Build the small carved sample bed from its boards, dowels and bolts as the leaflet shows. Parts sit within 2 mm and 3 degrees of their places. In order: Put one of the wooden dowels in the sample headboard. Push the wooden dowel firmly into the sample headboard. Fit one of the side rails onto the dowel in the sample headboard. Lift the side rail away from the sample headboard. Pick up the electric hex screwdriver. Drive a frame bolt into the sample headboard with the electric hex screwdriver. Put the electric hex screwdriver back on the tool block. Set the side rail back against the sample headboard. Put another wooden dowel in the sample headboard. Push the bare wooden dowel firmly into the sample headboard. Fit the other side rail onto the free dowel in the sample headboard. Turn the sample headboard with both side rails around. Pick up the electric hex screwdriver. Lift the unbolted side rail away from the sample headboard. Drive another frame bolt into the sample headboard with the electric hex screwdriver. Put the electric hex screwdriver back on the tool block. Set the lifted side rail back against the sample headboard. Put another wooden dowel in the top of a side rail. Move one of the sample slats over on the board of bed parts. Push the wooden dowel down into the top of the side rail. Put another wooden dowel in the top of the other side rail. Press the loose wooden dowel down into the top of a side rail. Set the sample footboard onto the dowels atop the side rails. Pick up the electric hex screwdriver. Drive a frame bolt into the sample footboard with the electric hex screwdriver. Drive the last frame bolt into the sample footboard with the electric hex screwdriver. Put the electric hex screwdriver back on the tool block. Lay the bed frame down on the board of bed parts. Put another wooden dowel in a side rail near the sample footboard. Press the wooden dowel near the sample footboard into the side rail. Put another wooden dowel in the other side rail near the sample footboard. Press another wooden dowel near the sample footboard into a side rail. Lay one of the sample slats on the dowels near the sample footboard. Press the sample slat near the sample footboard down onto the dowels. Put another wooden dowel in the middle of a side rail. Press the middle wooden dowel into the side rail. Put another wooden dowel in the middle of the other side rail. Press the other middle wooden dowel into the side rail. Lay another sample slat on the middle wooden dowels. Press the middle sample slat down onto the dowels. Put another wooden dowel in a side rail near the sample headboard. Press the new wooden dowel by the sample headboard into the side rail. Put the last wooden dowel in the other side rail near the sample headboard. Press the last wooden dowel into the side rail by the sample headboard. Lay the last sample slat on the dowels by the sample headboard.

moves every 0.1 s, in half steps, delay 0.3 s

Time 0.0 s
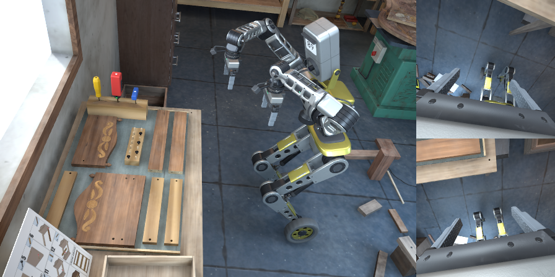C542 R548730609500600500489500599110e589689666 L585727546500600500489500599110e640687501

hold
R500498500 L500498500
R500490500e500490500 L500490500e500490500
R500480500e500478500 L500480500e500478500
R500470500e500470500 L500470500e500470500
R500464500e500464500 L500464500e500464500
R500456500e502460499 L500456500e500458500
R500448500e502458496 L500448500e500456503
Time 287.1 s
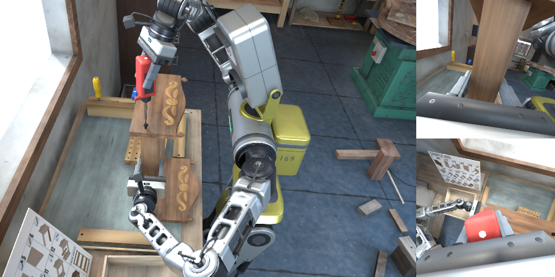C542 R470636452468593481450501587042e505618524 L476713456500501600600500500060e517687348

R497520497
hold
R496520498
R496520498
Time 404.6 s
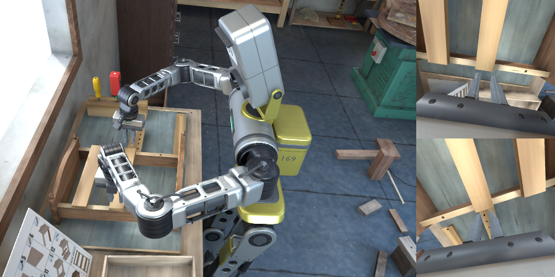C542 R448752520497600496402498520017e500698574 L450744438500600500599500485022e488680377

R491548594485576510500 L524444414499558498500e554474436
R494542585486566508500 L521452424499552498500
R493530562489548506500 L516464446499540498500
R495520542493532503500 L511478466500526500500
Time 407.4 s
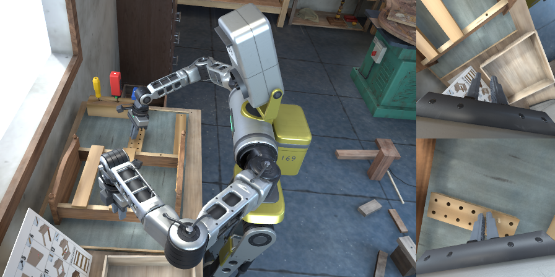C542 R446776551479597488450500587006e520702587 L458725411500600500570500429022e505671357

R510434458500488497500
R518434437502482499500
R523438417501478502500
R527442406500474500500
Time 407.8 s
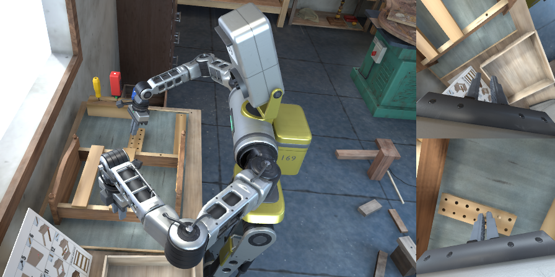C542 R447765548479597487448500586006e520698589 L458725411500600500570500429022e505671357

R530446399502472499500
R530450397502470499500
R532458393500468500500e447504463
R533466391499468498500e444504455
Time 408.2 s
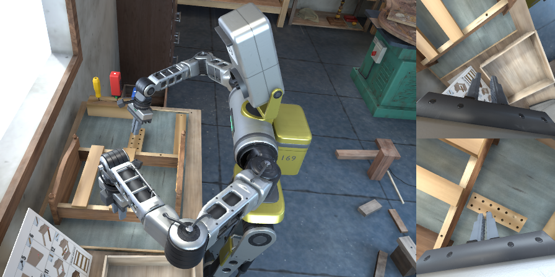C542 R452752529482597485434499575006e514698585 L458725411500600500570500429022e505671357

R535476390499468498500e441508445
R536486389499466498500
R538492388499466498500
R537498386497468500500
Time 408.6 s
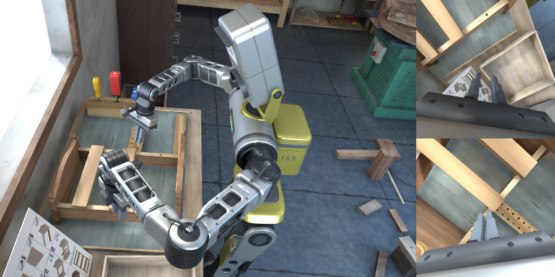C542 R461742502487597481416499554006e501699575 L458725411500600500570500429022e505671357

R535508387497468500500
R534516388499470498500
R532524390499470498500
R532528393498472501500
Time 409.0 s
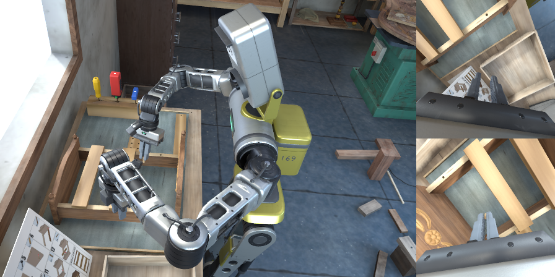C542 R468742480492597478406500534006e489703558 L458725411500600500570500429022e505671357

R531530401498474501500
R525532413498478501500
R516534441498484501500
R511532466497490500500
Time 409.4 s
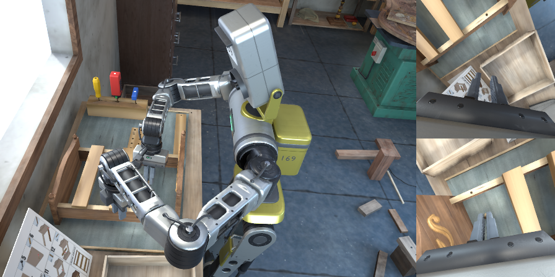C542 R475747455498597477401501512006e484707536 L457725411500600500570500429022e505671357

R506526485
R502518496
hold
R498502501
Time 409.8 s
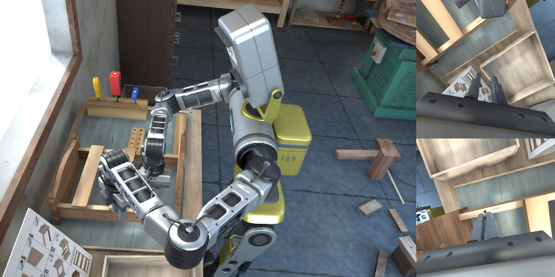C542 R479755443500597475400501501006e484710528 L458725411500600500570500429022e505671357

hold
hold
R501502502
hold
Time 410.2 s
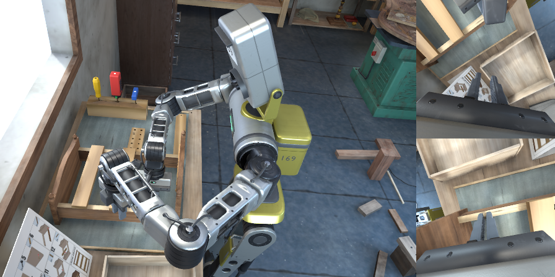C542 R479756443500597475400501501006e485710528 L458725411500600500570500429022e505671357

R503506500
R501508502
R500508500
R500506500
R500504500
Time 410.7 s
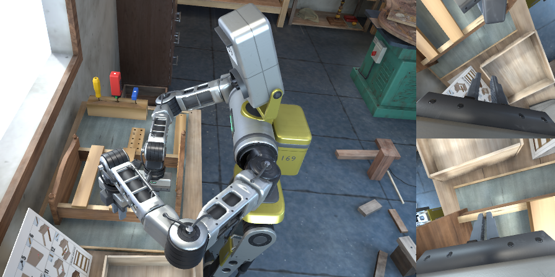C542 R479757444500597475400501501006e485711529 L458725411500600500570500429022e505671357

R500504500
hold
hold
R500502500500500500514
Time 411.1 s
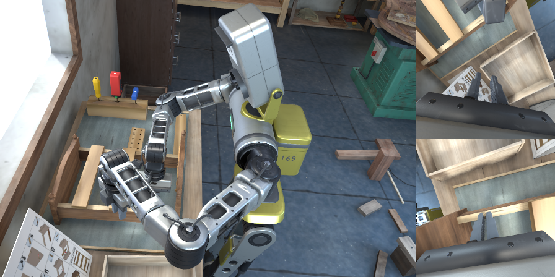C542 R479758444500597475400500501006e485711529 L458725411500600500570500429022e505671357

hold
hold
hold
hold
R500496500503500500500
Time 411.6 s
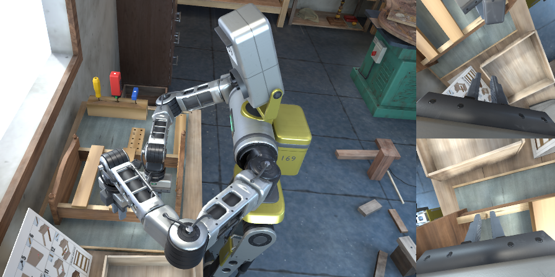C542 R479758444500597475400500501020e485712529 L458725411500600500570500429022e505671357

R500492503506500501500
R500486503508500501500
R500484503510500500500
R500486500510500500500
R498490501508500501500
R494496502510500500500
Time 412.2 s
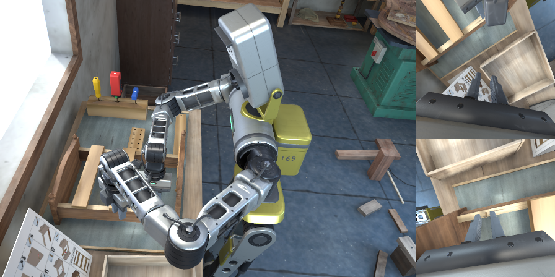C542 R479756444500598480400500501020e484709526 L458725411500600500570500429022e505671357

R490500500514500499500
R484506500518500501500
R484514500518500501500
R490524500513500500500
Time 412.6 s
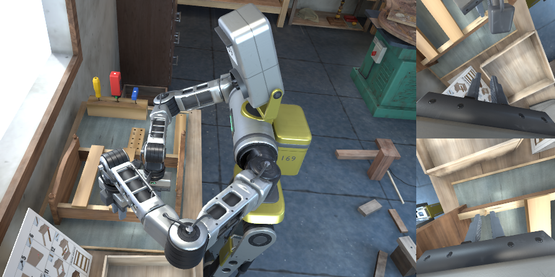C542 R478754444500599488400500501020e483707522 L458725411500600500570500429022e505671357

R494530499508500501500e502500486
R496540501
R496546501
R497548503
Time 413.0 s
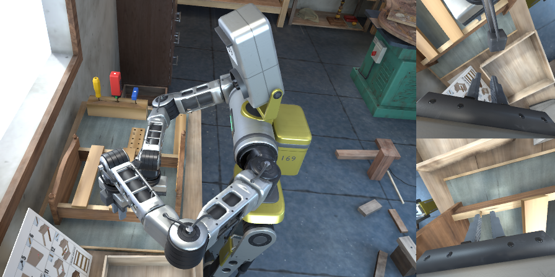C542 R476757444500600500400500501021e482705516 L458725411500600500570500429022e505671357

R497546503
R498544504
R499540506
R499526506
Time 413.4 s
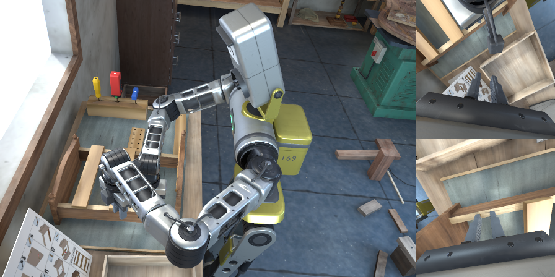C542 R476760444500600500400500500021e483706515 L458725411500600500570500429022e505671357

R498512507
R498496507
R499484506
R500482500
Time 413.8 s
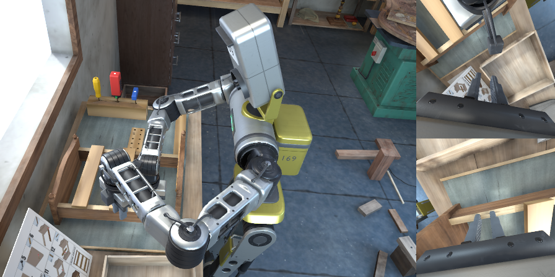C542 R476760443501600500400501501020e483706515 L458725411500600500570500429022e505672357

hold
hold
R500500500
R501498502500500500497
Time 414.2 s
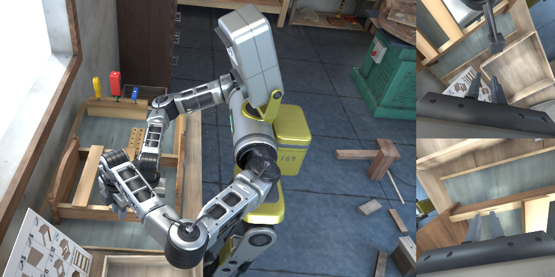C542 R475758444500600501400500501020e482705516 L458725411500600500570500429022e505672357

R498490504500504500500
R496482511498510501500
R491478533500526503500
R485478558501544504500
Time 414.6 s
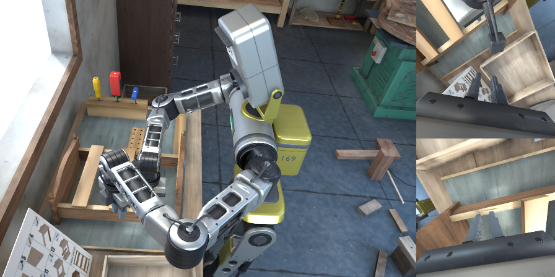C542 R475756445499600500400499503017e482704516 L458725411500600500570500429022e505671357

R476486586499566508500
R470496606500584510500
R469500617500592510500e518506599
R468500620502594512500
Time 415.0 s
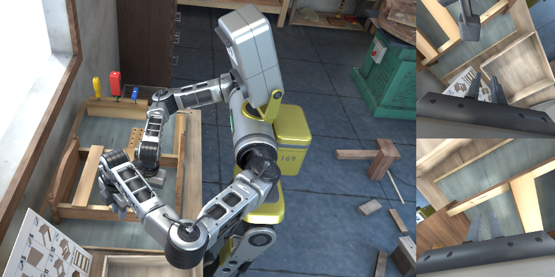C542 R472752457495600501406495535017e482704528 L458725411500600500570500429022e505671357

R468500620502594512500
R468498620502594512500
R470496622500594513500
R470496622500594513500
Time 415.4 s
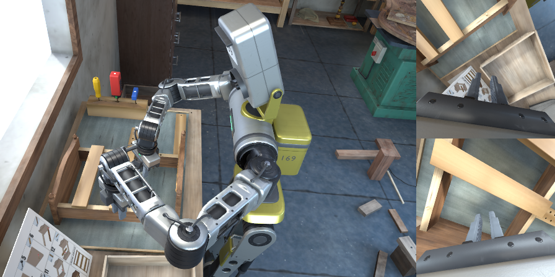C542 R465752483489599507453489588017e487706549 L458725411500600500570500429022e505671357

R471500621500594510500
R470506619500594510500e542492559
R471516618502592512500e541492551
R473526617500590513500e541498544
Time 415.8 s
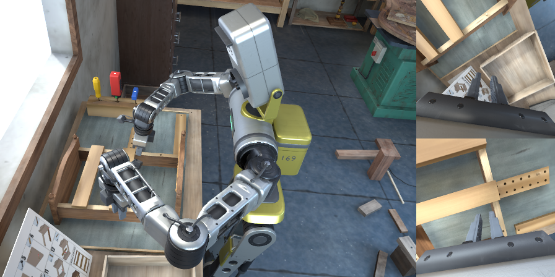C542 R458751511488598515524488596017e497706566 L458725411500600500570500429022e505671357

R473534614499590511500
R474540611500588510500
R477540603500580510500
R480536590500570510500
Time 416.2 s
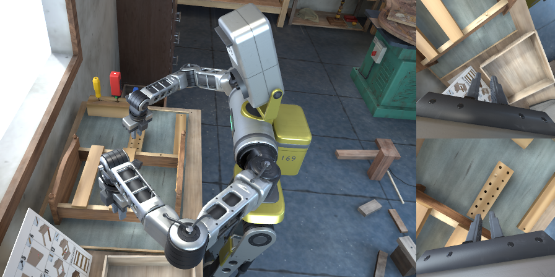C542 R452756537493597522582493557017e506706576 L458725411500600500570500429022e505672357

R484528567501554507500
R489518544501534504500
R493508521503516503500
hold
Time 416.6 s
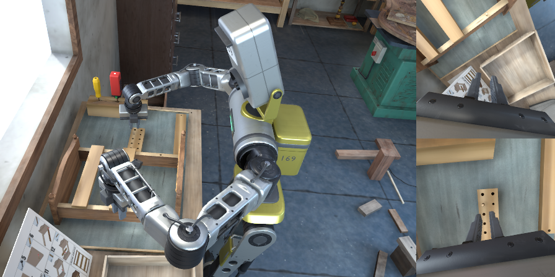C542 R447765558500597524600499503017e510707579 L458725411500600500570500429022e505672357

hold
hold
hold
R499514498
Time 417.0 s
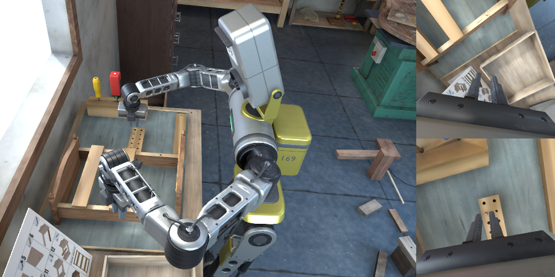C542 R446765559500597525600500499017e510708579 L458725411500600500570500429022e505672357

R497530497497500500500
R497542497
R497544497
R499534498e498506494
R500520500
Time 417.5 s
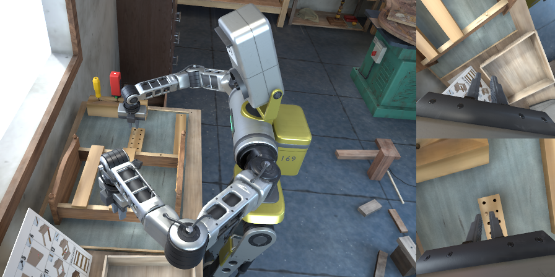C542 R446770559500597524600500499017e510710577 L458725411500600500570500429022e505672357

R500508500
hold
R499500498
hold
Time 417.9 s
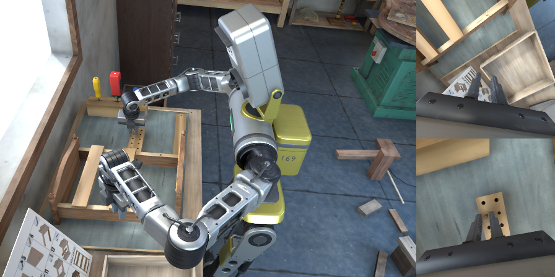C542 R446776559500597524600500499017e510711576 L458725411500600500570500429022e505671357

R500500500
hold
R500500500500500500483
hold
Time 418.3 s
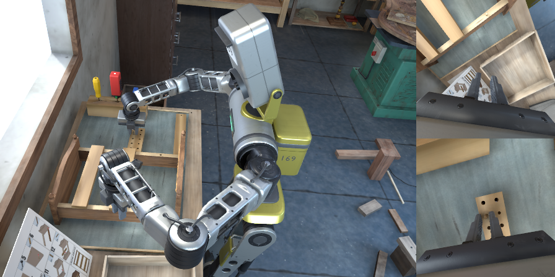C542 R446776559500597524600500499017e510711576 L458725411500600500570500429022e505671357

R500500500
hold
hold
hold
R500488500
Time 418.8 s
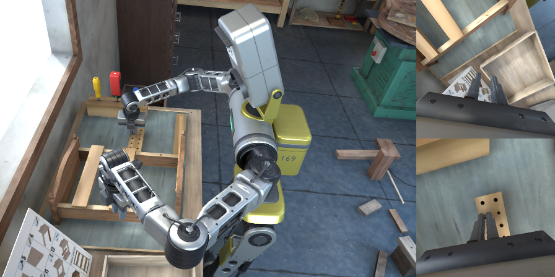C542 R446776559500597524600500499006e510711576 L458725411500600500570500429022e505671357

R502472499500498500500
R505452493500488500500
R512440483502474499500
R525438467502452499500
R537440450500430500500
